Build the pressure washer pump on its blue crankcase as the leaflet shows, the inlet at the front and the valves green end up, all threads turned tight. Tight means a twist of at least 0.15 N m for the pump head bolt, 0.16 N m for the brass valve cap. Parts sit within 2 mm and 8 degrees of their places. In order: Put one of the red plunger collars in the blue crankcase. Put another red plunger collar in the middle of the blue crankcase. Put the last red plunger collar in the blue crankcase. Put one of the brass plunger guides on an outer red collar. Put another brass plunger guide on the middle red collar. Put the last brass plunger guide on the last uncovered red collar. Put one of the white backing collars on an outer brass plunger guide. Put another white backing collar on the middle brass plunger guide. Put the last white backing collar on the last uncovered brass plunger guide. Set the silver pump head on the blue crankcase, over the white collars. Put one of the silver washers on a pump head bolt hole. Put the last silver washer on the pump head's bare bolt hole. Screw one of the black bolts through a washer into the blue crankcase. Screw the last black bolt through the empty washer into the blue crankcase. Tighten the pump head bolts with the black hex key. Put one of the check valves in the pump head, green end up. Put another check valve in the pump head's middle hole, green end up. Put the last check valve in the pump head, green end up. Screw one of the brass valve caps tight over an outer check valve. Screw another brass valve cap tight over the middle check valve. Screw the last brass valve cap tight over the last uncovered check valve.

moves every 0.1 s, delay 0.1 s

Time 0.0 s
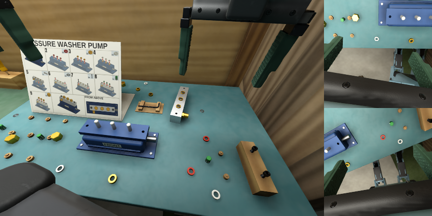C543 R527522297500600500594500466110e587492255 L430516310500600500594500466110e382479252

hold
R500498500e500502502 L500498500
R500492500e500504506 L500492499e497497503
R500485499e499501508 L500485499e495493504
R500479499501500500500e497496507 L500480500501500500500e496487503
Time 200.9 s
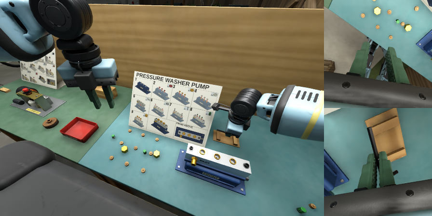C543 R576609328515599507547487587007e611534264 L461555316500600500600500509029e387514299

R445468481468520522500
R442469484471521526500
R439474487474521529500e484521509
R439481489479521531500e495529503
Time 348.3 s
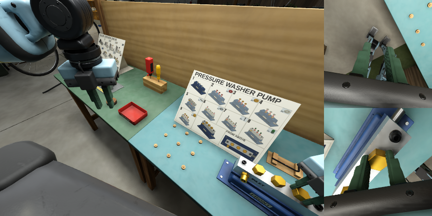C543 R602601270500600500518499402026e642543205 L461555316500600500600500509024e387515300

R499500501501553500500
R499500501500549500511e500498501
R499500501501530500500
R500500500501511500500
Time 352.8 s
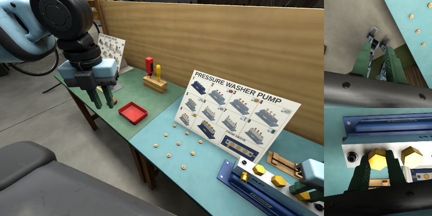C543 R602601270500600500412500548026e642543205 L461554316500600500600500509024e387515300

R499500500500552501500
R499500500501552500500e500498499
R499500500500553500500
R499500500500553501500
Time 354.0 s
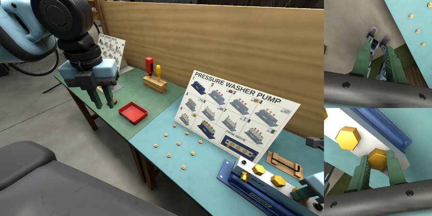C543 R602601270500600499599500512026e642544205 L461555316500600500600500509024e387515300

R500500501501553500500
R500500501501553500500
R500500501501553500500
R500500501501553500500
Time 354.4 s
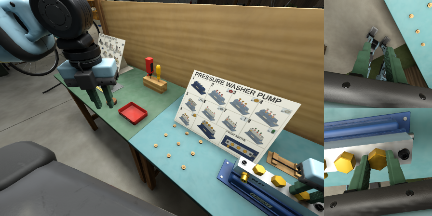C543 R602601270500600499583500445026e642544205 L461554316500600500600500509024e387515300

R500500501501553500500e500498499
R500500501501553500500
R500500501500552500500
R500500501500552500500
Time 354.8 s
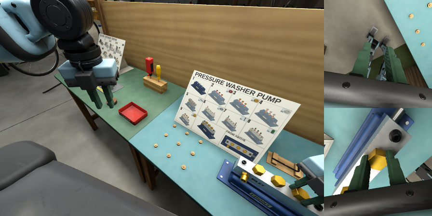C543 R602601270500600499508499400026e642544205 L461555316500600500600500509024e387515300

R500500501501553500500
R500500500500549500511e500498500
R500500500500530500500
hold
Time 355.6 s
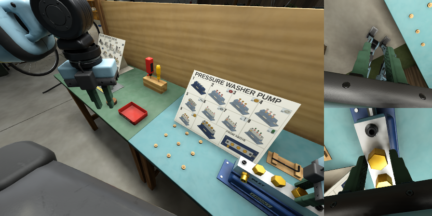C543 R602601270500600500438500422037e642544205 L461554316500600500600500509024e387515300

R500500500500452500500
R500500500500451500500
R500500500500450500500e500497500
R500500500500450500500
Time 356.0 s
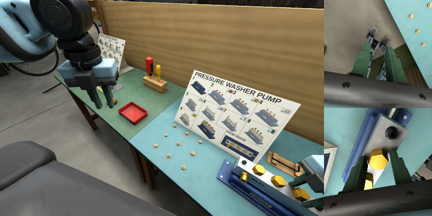C543 R602601270500600500500500400037e642544205 L461554316500600500600500509024e387515300

R500500500500451500500
R500500500500451500500
R500500500500450500500
R500500500500450500500e500497500
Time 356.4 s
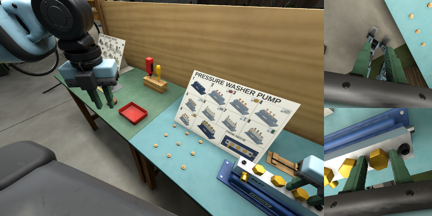C543 R602601270500600500576500435037e642544205 L461555316500600500600500509024e387515300

R500500500500450499500
R500500500500451499500
R500500500500450500500
R500500500500450500500
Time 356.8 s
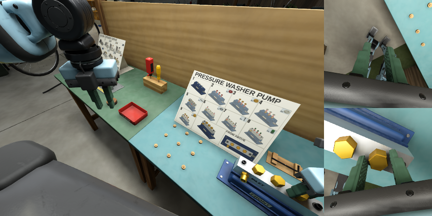C543 R602602270500600500600500505037e642544205 L461555316500600500600500509024e387515300

R500500500500450500500e500498500
R500500500500451500500
R500500500500451500500
R500500500500450500500
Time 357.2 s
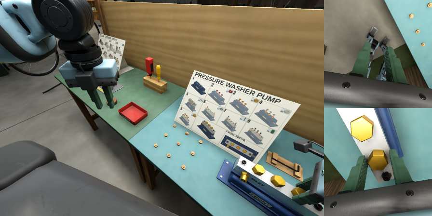C543 R602601270500600500576500566037e643544205 L461555316500600500600500509024e387515300

R500500500500450500500
R500500500500450500500e500497501
R500500500500451499500
R500500500500454499500
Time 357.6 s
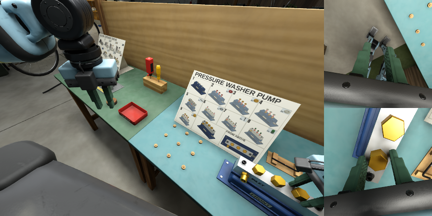C543 R602601270500600500500500600037e642543205 L461555316500600500600500509024e387515300

R500500500500471500500
hold
hold
R500500500500500500477
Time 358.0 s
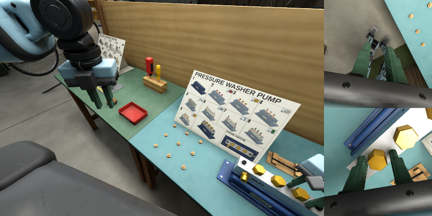C543 R602601270500600500465500594037e642543205 L461554316500600500600500509024e387515300

hold
hold
hold
R500500501500504500500
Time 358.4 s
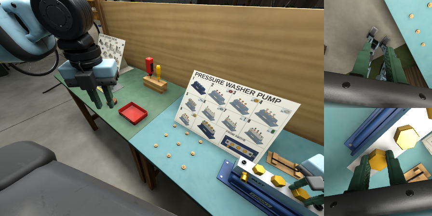C543 R602601270500600500465500594026e642543205 L461555316500600500600500509024e387515300

R500500501501522500500
R500500501501541500500
R500500501500549500500e500498501
R500500501500551500500
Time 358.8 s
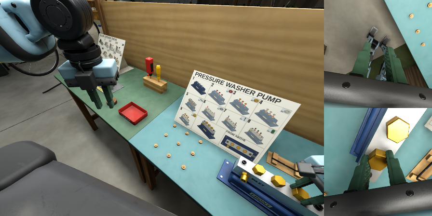C543 R602601270500600500506500600026e642544205 L461555316500600500600500509024e387515300

R500500501501551500500
R500500500501551500500
R500500500500551500500
R500500500501551500500e500498499
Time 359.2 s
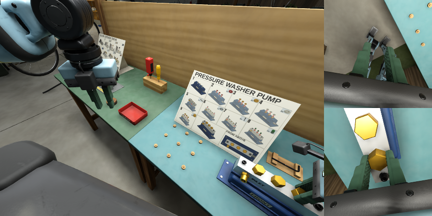C543 R602601270500600500575500566026e642544205 L461555316500600500600500509024e387515300

R500500500501551500500
R500500500500551500500
R500500500500551500500
R500500500501551500500
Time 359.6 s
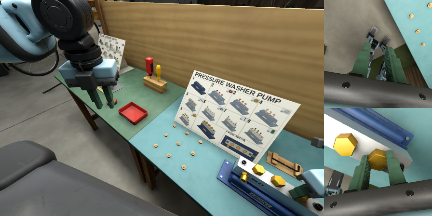C543 R602602270500600500600500494026e642544205 L461555316500600500600500509024e387515300

R500500500501551500500e500498499
R500500500500549500500
R499500500500535500500
R499500500500520500500
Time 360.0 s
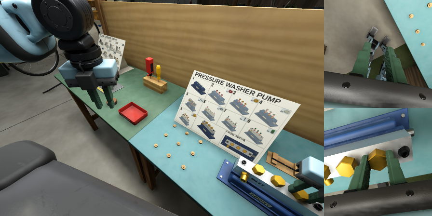C543 R602602270500600500575499434026e642544205 L461555316500600500600500509024e387515300

R499500500500514500500
R500500501500515500500
hold
hold
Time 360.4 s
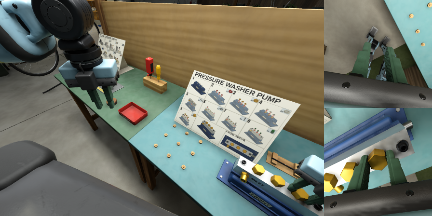C543 R602602270501600500558499418028e642544205 L461555316500600500600500509024e387515300

hold
R499500500501503500512
hold
R500500500
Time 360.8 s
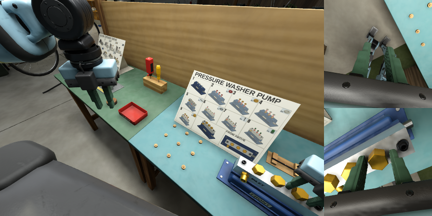C543 R602602270501600500556500417040e642544205 L461555316500600500600500509024e387515300

hold
hold
hold
R500493500
R500483500
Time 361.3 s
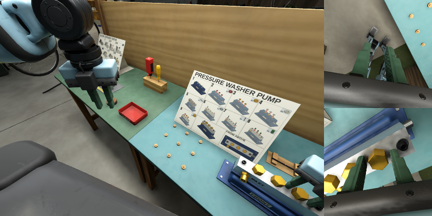C543 R602602270501600500555500417040e642544205 L461555316500600500600500509024e387515300

R498470500
R495459499
R490454499e499483509
R487455498e498482512
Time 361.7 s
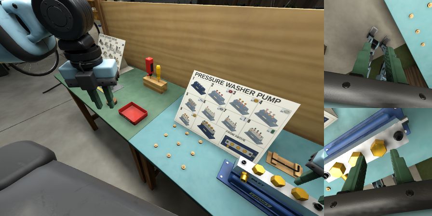C543 R601592270500600501555500416040e642541205 L461555316500600500600500509024e387515300

R489466498499500500500
R493480499
R497491500
hold
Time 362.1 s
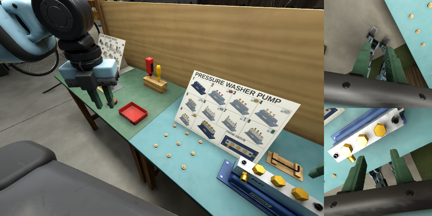C543 R597574270501600500555500416040e642535210 L461555316500600500600500509024e387515300

hold
R500500500
hold
hold
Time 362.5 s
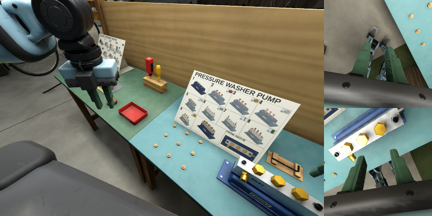C543 R596573270500600500555500416040e642535210 L461555316500600500600500509024e387515300

hold
hold
hold
hold
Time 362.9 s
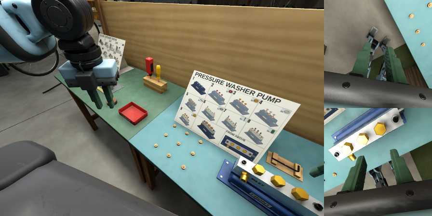C543 R596573270500600500555500416040e642535210 L461555316500600500600500509024e387515300

done
